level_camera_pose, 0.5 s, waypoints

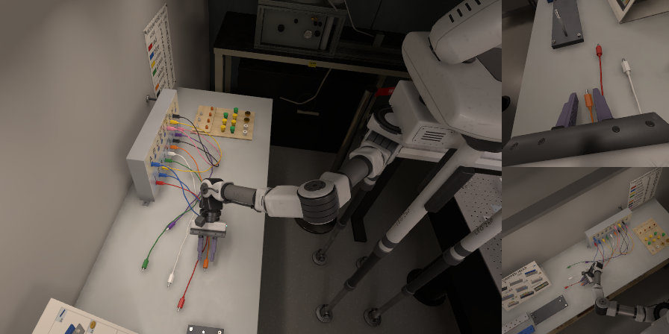R -67 909 423, -4 70 -71, -100 0 7, 29. Base. Camera 1760, 6 74 67, 100 -9 0
R483727356496570429400500507029 B500500500

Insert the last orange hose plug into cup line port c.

R483736357496570429400500506029
